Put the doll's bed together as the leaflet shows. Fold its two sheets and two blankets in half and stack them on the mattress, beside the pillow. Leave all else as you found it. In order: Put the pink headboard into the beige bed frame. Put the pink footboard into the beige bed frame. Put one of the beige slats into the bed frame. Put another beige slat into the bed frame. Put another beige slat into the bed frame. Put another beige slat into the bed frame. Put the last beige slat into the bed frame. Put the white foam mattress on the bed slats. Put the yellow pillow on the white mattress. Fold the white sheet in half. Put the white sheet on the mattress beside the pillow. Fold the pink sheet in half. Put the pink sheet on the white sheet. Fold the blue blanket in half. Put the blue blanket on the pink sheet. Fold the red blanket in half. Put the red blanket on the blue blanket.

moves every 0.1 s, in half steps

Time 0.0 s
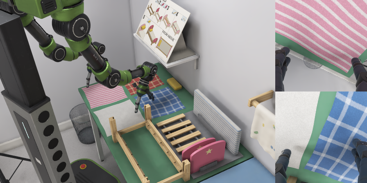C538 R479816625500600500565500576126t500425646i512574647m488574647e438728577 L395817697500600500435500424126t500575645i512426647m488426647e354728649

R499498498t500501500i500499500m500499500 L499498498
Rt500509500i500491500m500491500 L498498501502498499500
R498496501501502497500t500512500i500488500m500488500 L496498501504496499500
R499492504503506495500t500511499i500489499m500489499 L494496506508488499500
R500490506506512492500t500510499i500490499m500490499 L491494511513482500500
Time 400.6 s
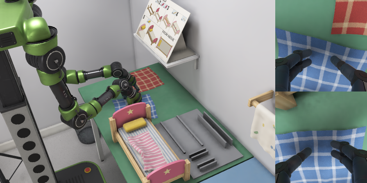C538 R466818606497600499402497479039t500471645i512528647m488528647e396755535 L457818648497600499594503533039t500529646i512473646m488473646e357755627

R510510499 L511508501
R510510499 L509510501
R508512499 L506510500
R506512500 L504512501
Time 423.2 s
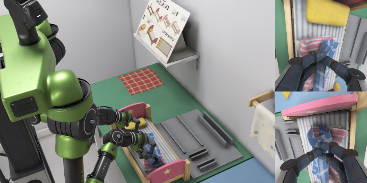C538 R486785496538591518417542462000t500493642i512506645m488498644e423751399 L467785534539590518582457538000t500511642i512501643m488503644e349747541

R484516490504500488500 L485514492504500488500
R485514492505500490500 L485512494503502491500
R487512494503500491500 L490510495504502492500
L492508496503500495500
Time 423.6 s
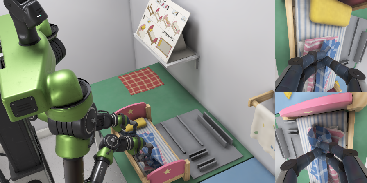C538 R484787495544588520420548464000t500493642i512506645m488498644e424749394 L465787533544587520579451537000t500511642i512501643m488503644e346745545

R495504497503500495500 L495506497
Lm500513493
Li500509495m500512493
R498500501500500500500 Lt500488494
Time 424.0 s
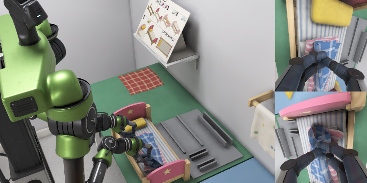C538 R483788495546586521422551464000t500493642i512506645m488498644e425749393 L465788533545587521579450537000t500509641i512503643m488505644e346745547

Lt500504505i500497504m500495503
Li500493504m500491503
Lt500502503
Lt500497501
Lt500495500
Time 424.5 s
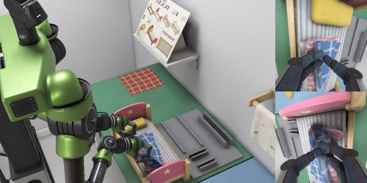C538 R483788495546586521421550464000t500493642i512506645m488498644e425749393 L465788533545587521579450537000t500511645i512497647m488497646e346745547

Lt500495500
Lt500501500i500494500m500494500
R500498500 Lt500511500i500486500m500486500
R500496500 L500498500t500516500i500482500m500482500
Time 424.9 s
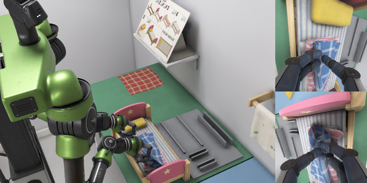C538 R483788495546586521421550464000t500493642i512506645m488498644e425749393 L465788533545587521579450537003t500511646i512491647m488491646e346745547

R503492501499500503500 L501494497501500502500
R503490503497500505500 L503490497499500503500
R506486504496500508500 L503488497
R506484504497500509500 L503486497499500503500
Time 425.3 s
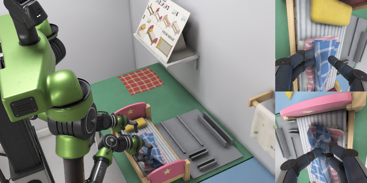C538 R484786496544588520420548463000t500493642i512506645m488498644e425750394 L465787532544587520579451537029t500524646i512478647m488477647e346745546

R506482504497500509500 L505486496499500504500
R506484504497498509500 L505484496497500505500
R506482506494500508500 L504486494497500505500
R506482506494500508500 L504486494497500505500
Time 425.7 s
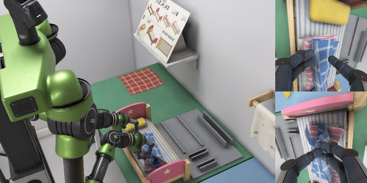C538 R485784496539590518418543462000t500494642i512506645m488498644e424751398 L466785532542589519580454537029t500524646i512477647m488477647e348746545

R507484508495500510500 L506488492497500505500
R509486508497500509500t500515492 L506490492498500507500
R507486508497500509500 L505492490498500507500
R506486506496500508500 L505494490497500505500
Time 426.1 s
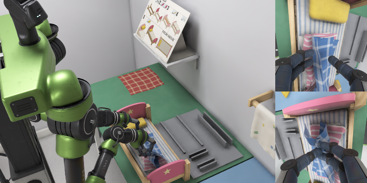C538 R486781498534593516416537461000t500494642i512506645m488498644e424752402 L467783531539590518582457538029t500524646i512477647m488477647e350747544

R504490505 L506494492497500505500
R503492503497500503500
R502496499499500503500i500486493
L499500498
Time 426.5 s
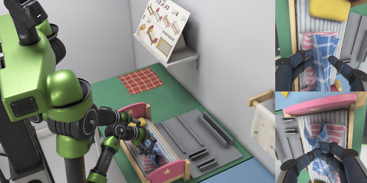C538 R487780498531594514415534460000t500494642i512506645m488498644e424753405 L467782530537591517583459538029t500524646i512477647m488477647e352748543

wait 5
R500500500
L500500500
hold
R500500500
hold
L499500498
R498500501
hold
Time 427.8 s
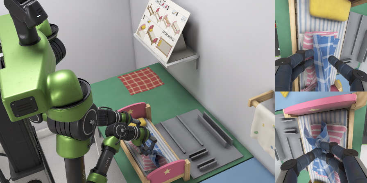C538 R487780498531594514415534460000t500494642i512506645m488498644e424753405 L468783529537591517583459538029t500524646i512477647m488477647e352748543

L500500500
L500502500499500503500
L502506499497498505500
L502508499496496506500
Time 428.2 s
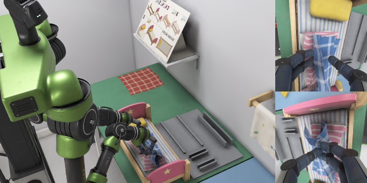C538 R487780499531594514415534460000t500494642i512506645m488498644e424753405 L468783529535592517583461539029t500524646i512477647m488477647e353749543

L504510499496494508500
L504512501494494508500
L504514501494494508500
L504512501494496508500
